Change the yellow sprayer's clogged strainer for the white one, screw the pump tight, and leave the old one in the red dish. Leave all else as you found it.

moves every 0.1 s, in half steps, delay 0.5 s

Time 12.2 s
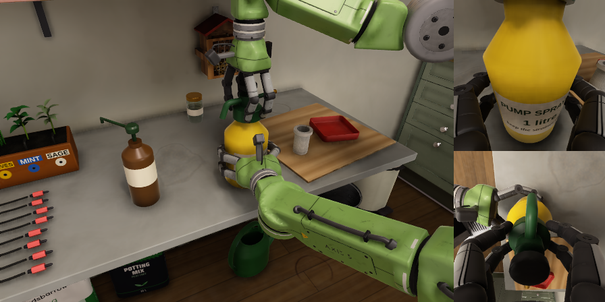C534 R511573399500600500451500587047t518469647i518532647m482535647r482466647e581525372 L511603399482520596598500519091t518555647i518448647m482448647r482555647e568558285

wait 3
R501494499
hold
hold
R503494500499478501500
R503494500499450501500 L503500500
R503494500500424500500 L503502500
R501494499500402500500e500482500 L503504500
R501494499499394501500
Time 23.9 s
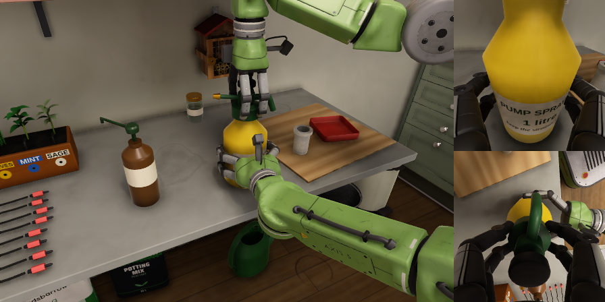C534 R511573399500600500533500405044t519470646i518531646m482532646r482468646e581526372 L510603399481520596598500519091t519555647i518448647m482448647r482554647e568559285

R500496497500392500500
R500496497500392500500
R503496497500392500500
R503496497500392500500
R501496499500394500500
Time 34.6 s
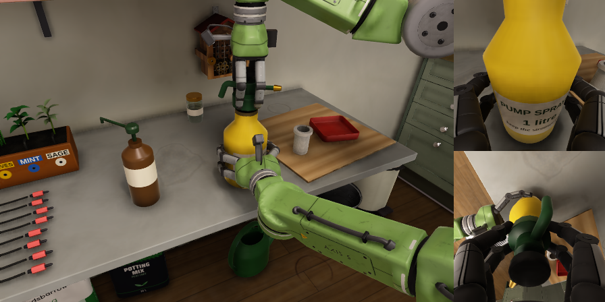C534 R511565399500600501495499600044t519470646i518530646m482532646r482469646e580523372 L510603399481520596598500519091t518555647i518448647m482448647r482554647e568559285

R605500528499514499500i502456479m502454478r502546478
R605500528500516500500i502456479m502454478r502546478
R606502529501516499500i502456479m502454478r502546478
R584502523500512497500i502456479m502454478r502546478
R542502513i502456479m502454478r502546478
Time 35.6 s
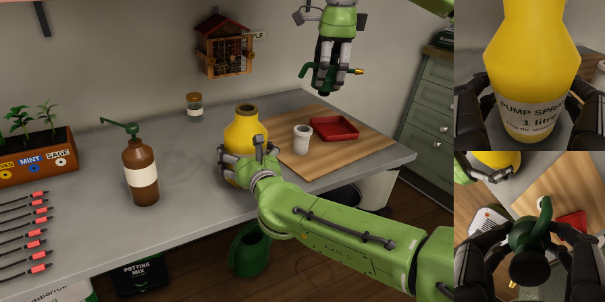C534 R557561411499600500517500599044t519470646i518530646m482532646r482469646e618518367 L510603399482520596598500519091t518555647i518448647m482448647r482554647e567559285

Ri502456478m502454477r502546477
Ri502456478m502454477r502546477
R499496499i502456478m502454477r502546477
Ri502456479m502454478r502546478
Ri503456479m503454478r503546478
R501498499i503456479m503454478r503546478
Ri503456478m503454477r503546477
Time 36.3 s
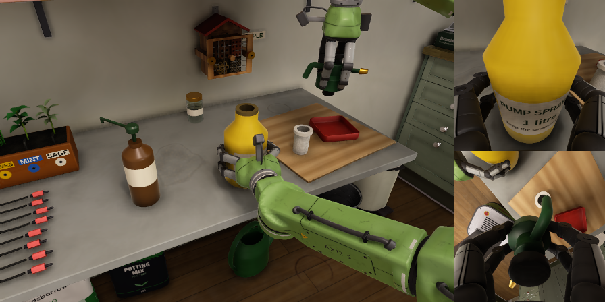C534 R558561412500600500517500598044t519470646i518530645m482532646r482469646e618517367 L510603399482520596598500519091t518555647i518448647m482448647r482554647e567559285

R503500500500502500500i503456478m503454477r503546477
R510510502500506500500i503456478m503454477r503546477
R523522504500512500500i503456479m503454478r503546477
R539538507500520500500i503456478m503454477r503546477
R552552512501528501500i503456478m503454477r503546477e533546489
R557562515499532501500i503456478m503454477r503546477
R560566515500532500500i503456478m503454477r503546477
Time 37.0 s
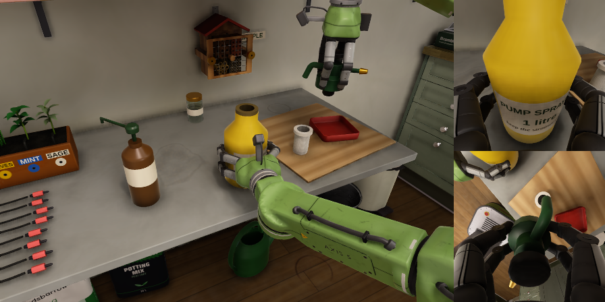C534 R558561412500600500518500598044t519470646i518530645m482532646r482469646e618517367 L510603399482520596598500519091t518555647i518448647m482448647r482554647e567559285

R552574512500528500500i503456478m503454477r503546477
R541584509500524500500i503456478m503454477r503546477
R524588505500514500500i503456478m503454477r503546477
R510586502500506500500i503456478m503454477r503546477
R504572499i503456478m503454477r503546477
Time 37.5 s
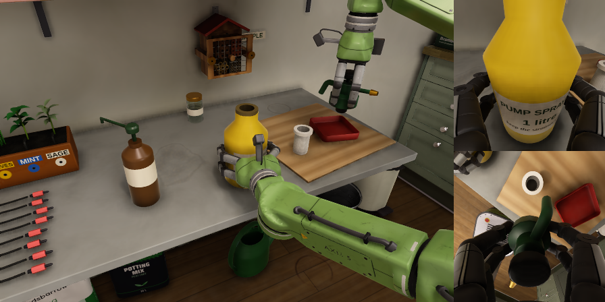C534 R570575415499600500541501591044t519470646i518530645m482532646r482469646e625527364 L511603399482520596598500519091t518555647i518448647m482448647r482554647e568560285

R501556499i503456478m503454477r503546477
R500540500i503456478m503454477r503546477
R500530500i503456478m503454477r503546477
R499522499i503456478m503454477r503546477
R500520497i503456478m503454477r503546477
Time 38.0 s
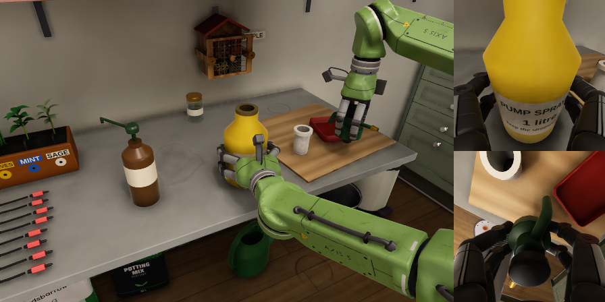C534 R578598416500600499554501584044t519470646i518530645m482532646r482469646e631538361 L510603399482520596598500519091t518555647i518448647m482448647r482554647e568560285

Ri503456478m503454477r503546477
Ri503456478m503454477r503546477
Ri503456479m503454478r503546477
R500498500i503456479m503454478r503546477
Ri503456478m503454477r503546477
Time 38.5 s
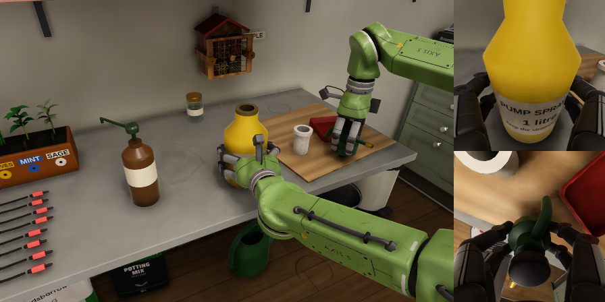C534 R578608416500600499554501584044t519470646i518530645m482532646r482469646e631542361 L510603399482520596598500519091t518555647i518448647m482448647r482554647e568560285

R501500499i504456478m503454477r503546477
R501502499i504456478m504454477r504546477
Ri504456479m504454478r504546477
R501504499i504456479m504454478r504546477
R501506499i504456479m504454478r504546477
R500498500i504456479m504454478r504546477 L500500500500500500500
Ri504456478m504454477r504546477 Lt501467497i499556487m499556487r499442486
Ri504456478m504454477r504546477
R501498499i504456478m504454477r504546477 L501500499
Rt498530488i504456479m504454478r504546477
Ri504456478m504454477r504546477
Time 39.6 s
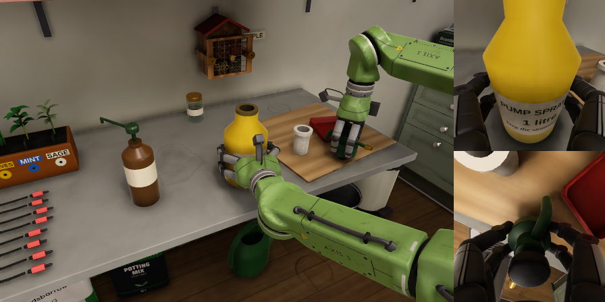C534 R578609416499600500554500584044t519470646i518530645m482532646r482469646e631543361 L511603399482520596598500519091t518555647i518448647m482448647r482554647e568560285

R501500499t499522493i503467488m503465487r503535487
Rt500507499i501490498m501489498r501511498
Rt501500500i500501500m500500501r500500501
Rt500499500i500501500m500501500r500499500
Rt500499500i500501500m500501500r500499500
Rt500498500i500501500m500501500r500499500
Rt500494500i500506500m500506500r500495500
Rt500488500i500513501m500512500r500489500
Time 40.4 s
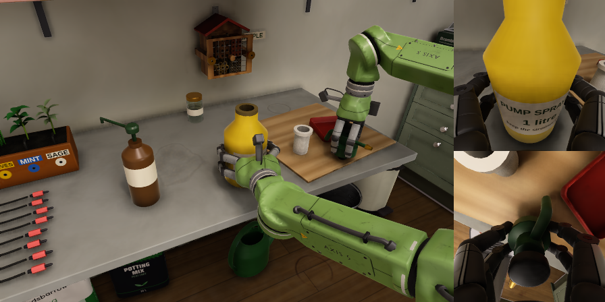C534 R578609416499600500554501584048t519468646i518532646m482534646r482467647e631543361 L510603399482520596598500519091t519555647i518448647m482448647r482554647e568560285

Rr500489500
Rt499494500i500507500m500505500r500494500
Ri500501500
hold
R500496500
R500482500
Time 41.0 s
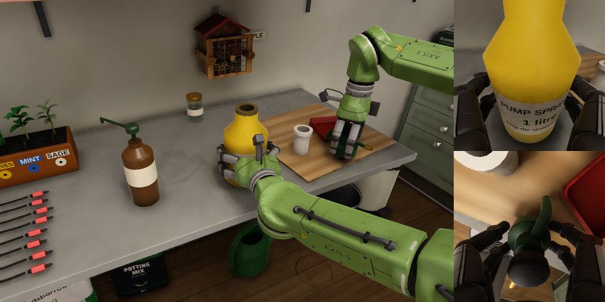C534 R578610416500600499554501584061t519461646i518538646m482539646r482461647e631543361 L510603399482520596598500519091t519555647i518448647m482448647r482554647e568560285

R501462499
R501440499
R499424499t500501500i500499500m500499500r500501500
R497416497500500500500t500507500i500491500m500491500r500509500
R493414495503498503500t500502500i500498500m500498500r500502500
R479412492505496509500t500508499i500489499m500489499r500511499
